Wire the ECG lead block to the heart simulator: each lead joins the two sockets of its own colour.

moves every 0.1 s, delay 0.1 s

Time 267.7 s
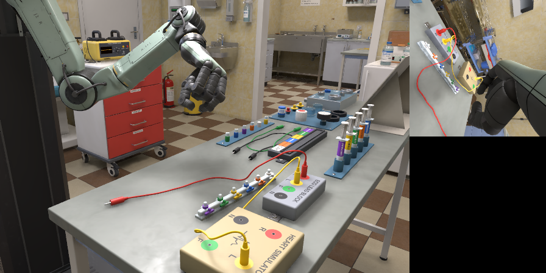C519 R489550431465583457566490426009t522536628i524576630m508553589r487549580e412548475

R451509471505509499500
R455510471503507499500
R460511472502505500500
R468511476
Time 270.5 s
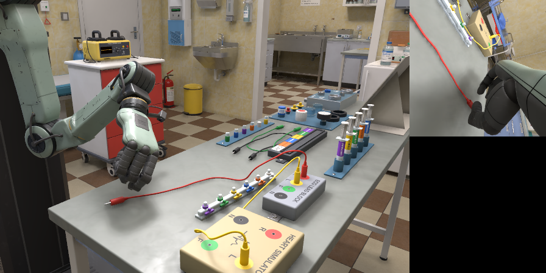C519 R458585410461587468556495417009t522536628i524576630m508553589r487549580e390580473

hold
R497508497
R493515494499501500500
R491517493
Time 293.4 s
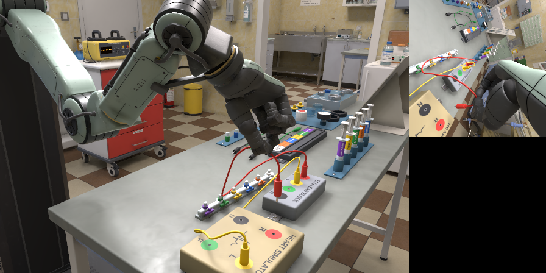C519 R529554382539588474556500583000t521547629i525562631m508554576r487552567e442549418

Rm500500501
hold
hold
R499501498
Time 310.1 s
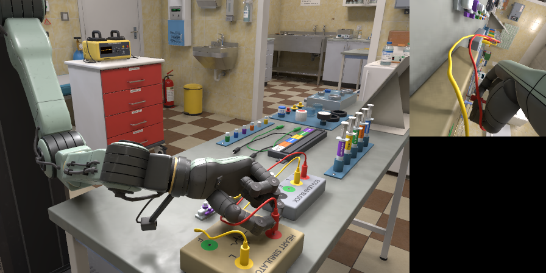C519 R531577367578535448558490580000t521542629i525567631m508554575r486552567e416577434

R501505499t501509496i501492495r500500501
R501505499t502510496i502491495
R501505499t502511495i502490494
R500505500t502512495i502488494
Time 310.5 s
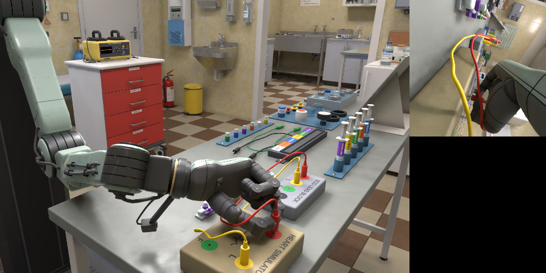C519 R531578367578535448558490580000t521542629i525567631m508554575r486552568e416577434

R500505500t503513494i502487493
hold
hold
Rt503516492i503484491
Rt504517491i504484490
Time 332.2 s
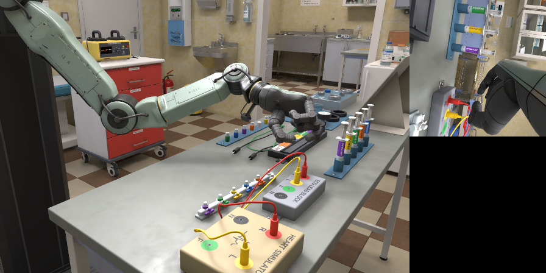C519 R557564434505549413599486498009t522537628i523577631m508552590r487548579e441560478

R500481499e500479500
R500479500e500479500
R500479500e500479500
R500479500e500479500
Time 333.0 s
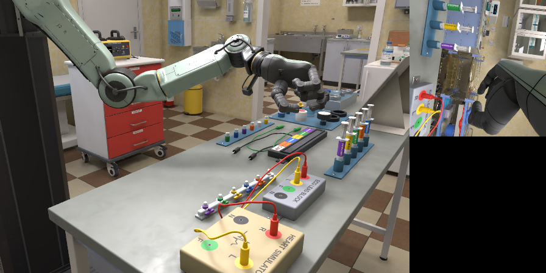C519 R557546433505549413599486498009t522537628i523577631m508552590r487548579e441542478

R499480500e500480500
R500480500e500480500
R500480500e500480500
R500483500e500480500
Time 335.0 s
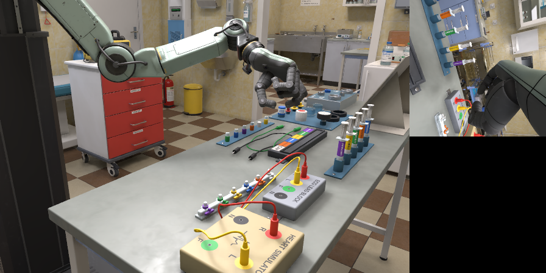C519 R547556459489580441592486464009t522537628i523577631m508552590r487548579e440529486

R488533528514512498500
R488534528513512498500
R489534525511511499500
R490533521509510499500
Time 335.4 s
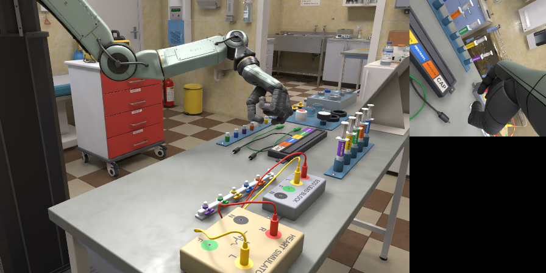C519 R541572472483590460583492445009t522537628i523577631m508552590r487548579e440528489

R491530514506507499500
R492527508504504500500
R494520502
R496513498
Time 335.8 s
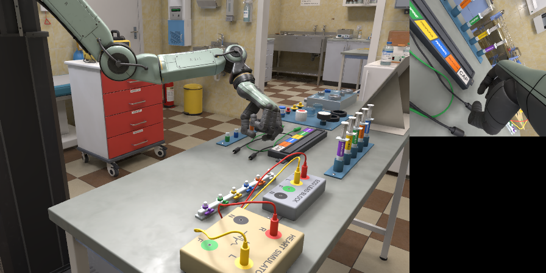C519 R538584476481592467579495439009t522537628i523577631m508552590r487548579e439529490

R498506498
hold
hold
hold
R498507495500501500500
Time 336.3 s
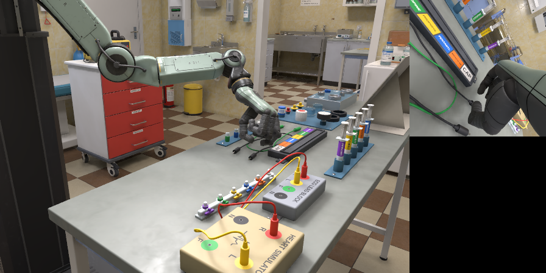C519 R537586476481593467579495439009t522537628i523577631m508552590r487548579e438530490

R496515491500502499500
R495518490
R495515491
R496511493
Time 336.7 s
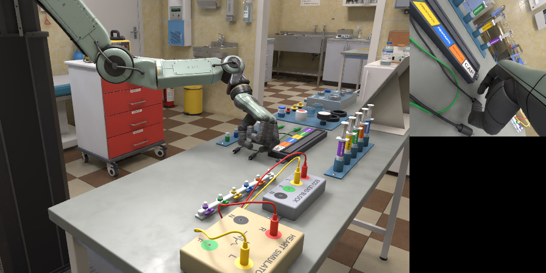C519 R536592472481593468578494438009t522537628i523577631m508552590r487548579e436531488

R498507496
R499503498
hold
hold
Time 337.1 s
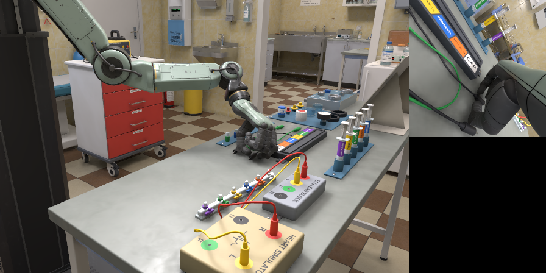C519 R535594471481593468578494438008t522537628i523576630m508552590r487548579e436531487

Rt500499501
hold
Rt500500501i500498500
Rt500504500i501495500
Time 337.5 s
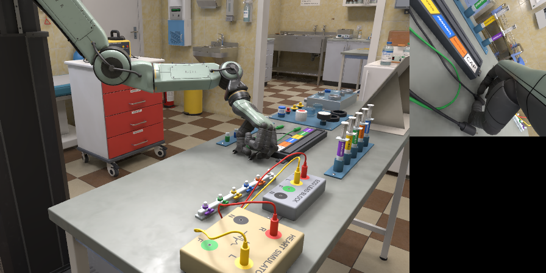C519 R535594471481593468578494438008t522537628i523576630m508552590r487548579e436531487

R500502500
Ri500495500
Ri500496501
Rt500501501i500496501
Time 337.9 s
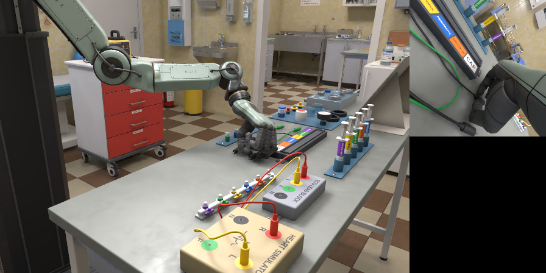C519 R535594470481593468578494438002t522541628i524571630m508552590r487548579e436531487

Rt500502500i501495500
R498503501500500501500t500500501i501495500
Rt500502499i500498499m500500499
R499503501t501507496i501494496m500500497r500500497
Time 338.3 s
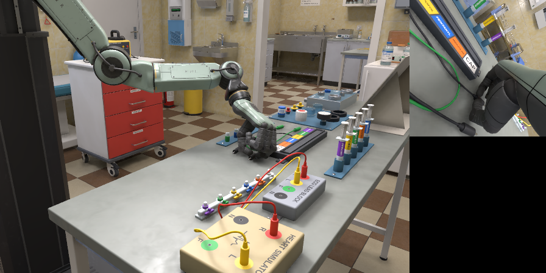C519 R535594470481593468578494437001t522541629i525569631m508552590r487548579e436531487

R499502500t502511494i502490494m500499496r500500496
Rt501511494i502489494m500500496
Rt501512494i502488494m500500496r500500497
Rm500500496r500500497
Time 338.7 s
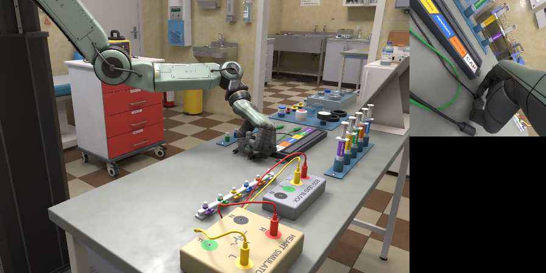C519 R535594470481593468578494437000t522542628i524569630m508552585r487548575e436531487

Rm500500496r500500497
Rm500500496r500501497
hold
R498501500t501511495m500500496r500501497
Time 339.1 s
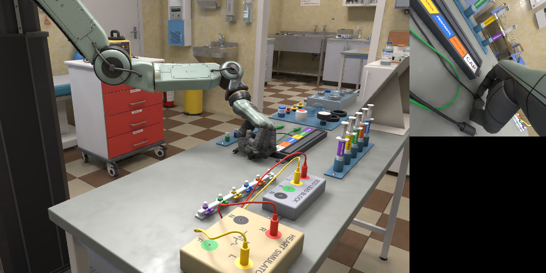C519 R535594471481593468578494438000t522542628i524569630m508552580r487549571e436531487

R496500497t501510495i502490495m500501497r500501497
R492498492
R488497486t501509496m500501499r500502498
R484498482500501500500t501506497i501494497m500501499
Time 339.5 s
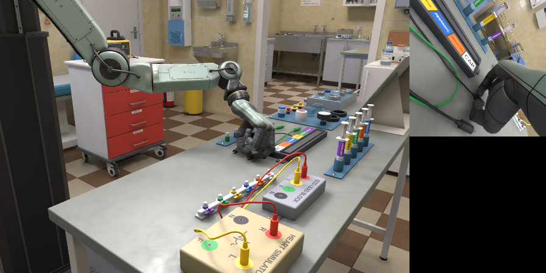C519 R532593468481593468578495438000t522542628i525569631m508553576r487550568e432534486

R480499481500504500500t501503498i501496498
R477499482500508500500t501504498
R477499485500512500500i501495498
R478499490500515500500t501506498i501494497
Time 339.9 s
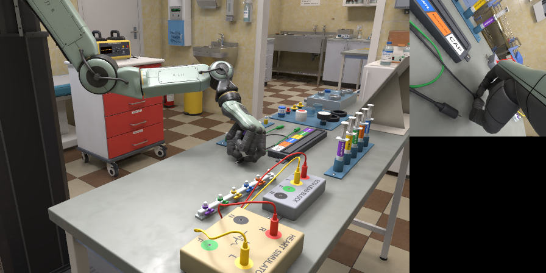C519 R523593460478593470572494431000t523542628i525569631m508554576r487552567e425538482

R479500496499517501500
R480500500499518501500t501508497i501493496
R480500504500517501500i501492495
R479500508500516501500
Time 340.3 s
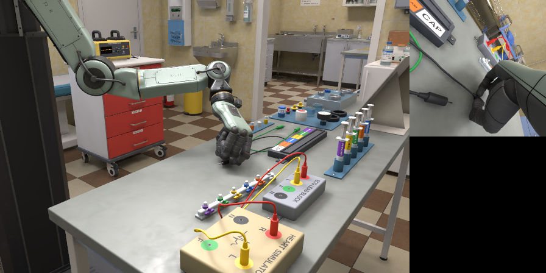C519 R514593459472593476552494415000t523542628i525569631m508554576r487552567e425538483

R479500514500514501500t501508496i502492496
R479500519500511501500
R483501520500506501500
R486501519500503501500
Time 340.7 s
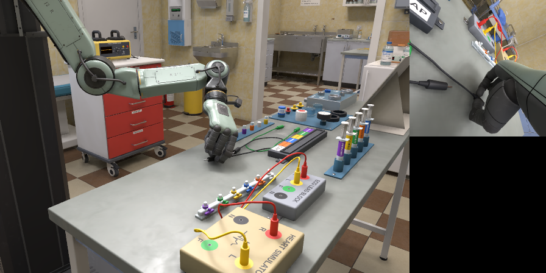C519 R504593465467593482536494407000t523542628i525568631m508554576r487552567e424538485

R490501516t500507497i500493496
R495501511t500504498i500496497
R498501505t500503499i500497498
Rm500500501r500500501
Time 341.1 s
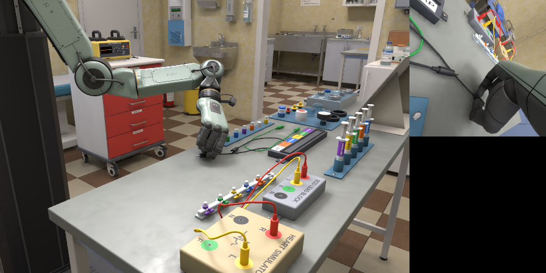C519 R500593471467593482534495406000t523542628i524569631m508554576r487552567e422539487

R500500500
hold
Rt500502499
Rt500501500i500499500
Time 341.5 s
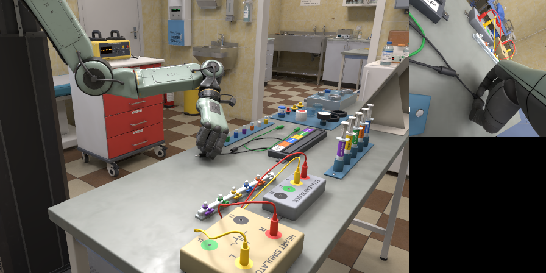C519 R500593472466593483534495406000t523542628i524569631m508554576r487552568e422539487

Rt500499500i500501500
hold
Rt500499500i500501500
Rt500499500i500501500
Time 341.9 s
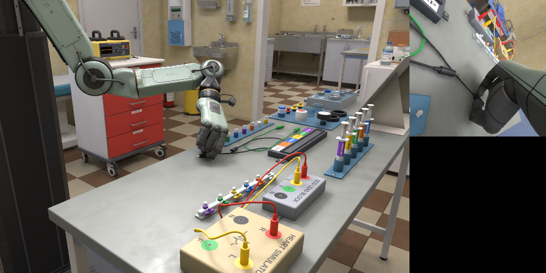C519 R500593472466593483534495406002t522541629i524570631m508554577r487552568e422539487

Rt500497500i499503500
Rt500495500i499506500m500499503r500498503
Rt500497500m500498508r500498506
Rm500498509r500499506
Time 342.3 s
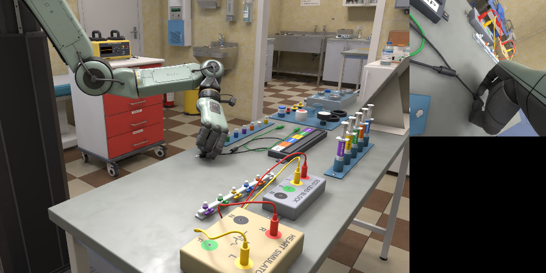C519 R500593472466593483534495406008t522537629i524575631m508553579r487550570e422539487

Rm500500507r500499506
Rm500501505r500499505
Rr500499504
hold
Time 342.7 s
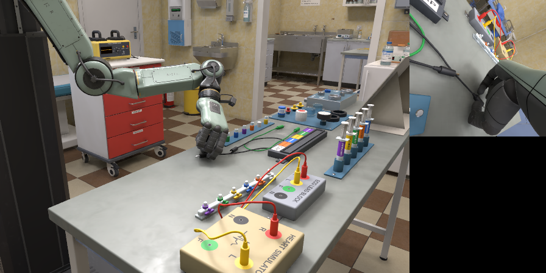C519 R500593472466593483534495406009t522537629i523576631m508553588r487549578e422539487

R500498500
R500495500m500500501r500500501
R500493500
R500490500
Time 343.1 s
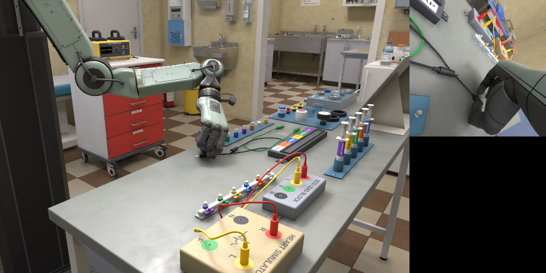C519 R500592472466593483534495406009t522537629i523576631m508553589r487549580e422539487

R500488500500499500500
R500491500500494499500
R501495500501489497500
R502497499503483496500
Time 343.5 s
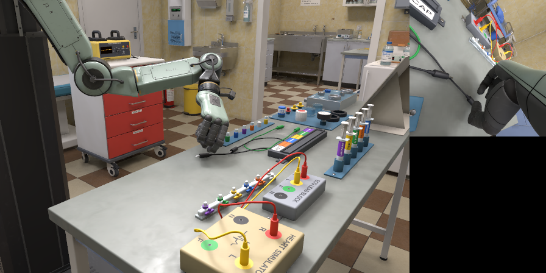C519 R501588471469593481540495409009t522537629i523576631m508553590r487549580e419540486

R502496499504477495500
R502496499504473494500
R502496499505470493500
R502497498507469494500
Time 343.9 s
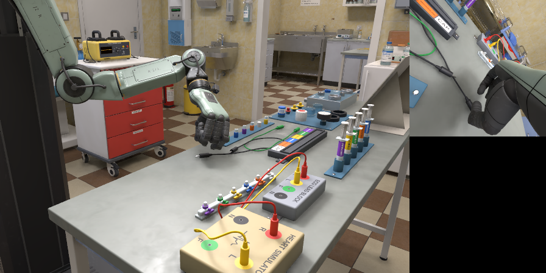C519 R503586471484596478570495429009t522537629i523576631m508553590r487549580e403545481

R502497498507469495500
R502497499508470496500
R502498499508470496500
R502498499508471497500
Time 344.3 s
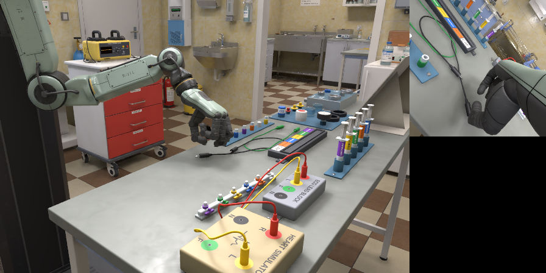C519 R504585471499599485594496467009t522537629i523576631m508553590r487549580e390548477

R502499499508473499500
R503499499508473500500
R504499499509472500500
R503500499509471501500
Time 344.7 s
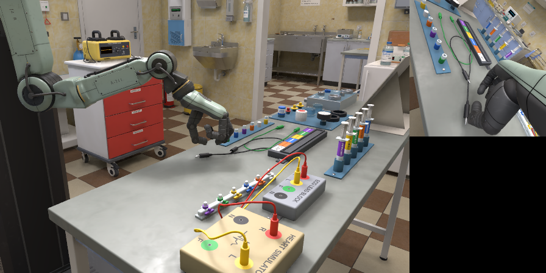C519 R505585471504600497599497509009t522537629i523576631m508553590r487549580e391547475

R502501499508470503500
R503500499508469504500
R503500500508469505500
R503501500508469506500
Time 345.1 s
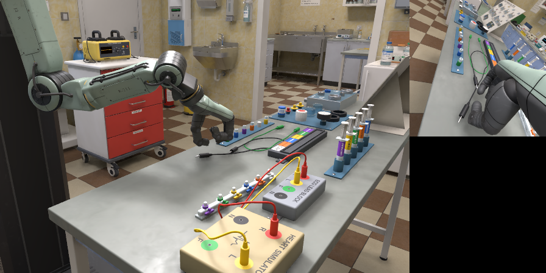C519 R506585472498600509585497553009t522537629i523576631m508553590r487549580e405545469

R503501500507469507500
R502501500506469507500
R501501500504470508500
R501501501503472508500
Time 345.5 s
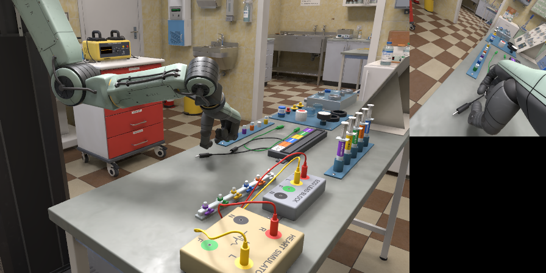C519 R507585472483598514552497585009t522537629i523576631m508553590r487549580e426536461

R502501501502474508500
R502502501502476507500
R503502501501480505500
R503502501500485503500
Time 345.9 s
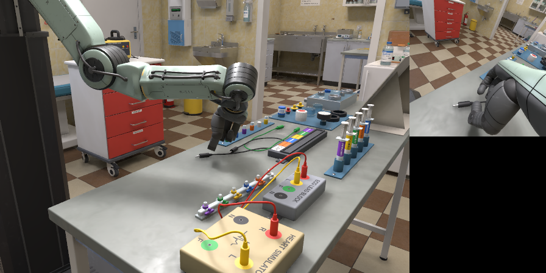C519 R507586472469595508516497599009t522537629i523576631m508553590r487549580e444524459

R500500501499490502500
R497499500500495502500
hold
hold
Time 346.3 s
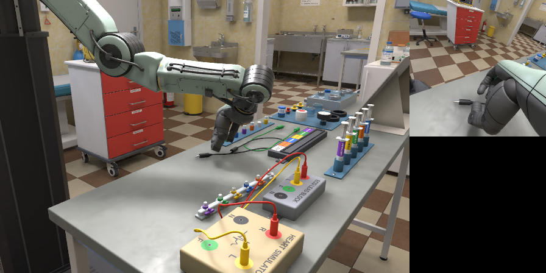C519 R506586472464593504503497600009t522537629i523576631m508553590r487549580e449521459

hold
hold
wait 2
R500501500
hold
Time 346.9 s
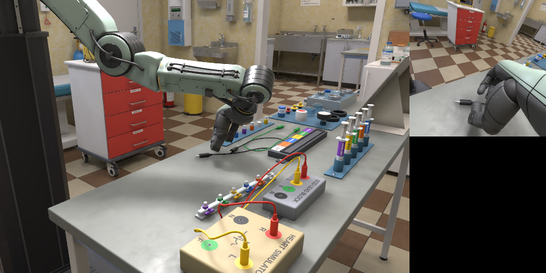C519 R506586472465593504503497600009t522537629i523576631m508553590r487549580e448521459

hold
R498502501500494500500
R495506501500489500500
R493509501499487500500
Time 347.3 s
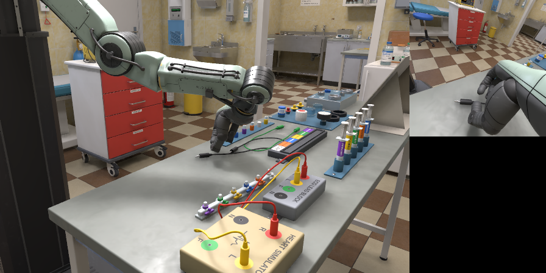C519 R506587473464593502497497600009t522537629i523576631m508553590r487549580e450519460

R492510501499487500500
R491512500500491500500
R491513500
R493510499500499500500
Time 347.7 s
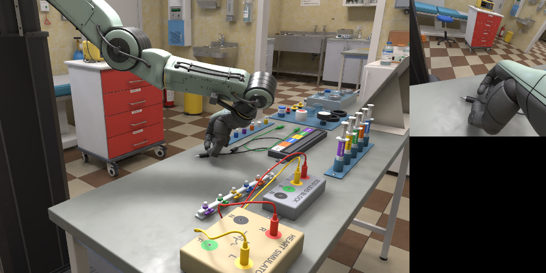C519 R502592472465593496482498598009t522537629i523576631m508553590r487549580e451518462

R496506499
R498503500
hold
hold
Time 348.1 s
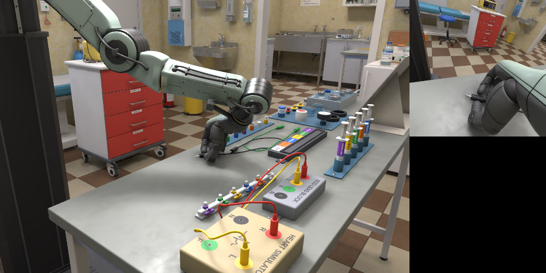C519 R501595472465593495481498598009t522537628i523576631m508553590r487549580e451519462

Rt500502501i501496500
Rt500504501i501495500
Ri501495500
Ri500495500
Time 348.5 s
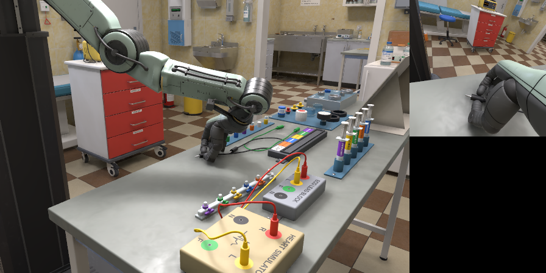C519 R501595472465593495481498598004t523539629i524572631m508553590r487549580e451519462

Rt499502500i500495500
Rt499503500i500495500
Rt500500499i501498498
Rt500505497i501494496m500500497r500500497
